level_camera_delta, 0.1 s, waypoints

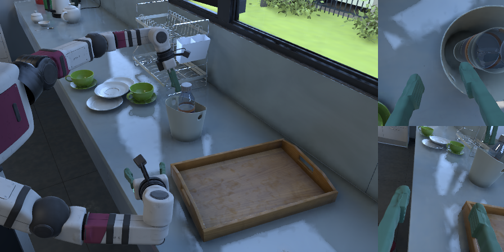R -120 631 718, -26 30 92, 96 1 27, 85. L -48 611 1220, 30 95 -5, 27 -14 -95, 53. Camera 794, 0 55 83, 100 -1 0

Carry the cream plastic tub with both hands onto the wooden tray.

R500499500500501500500 L499505500500499500500
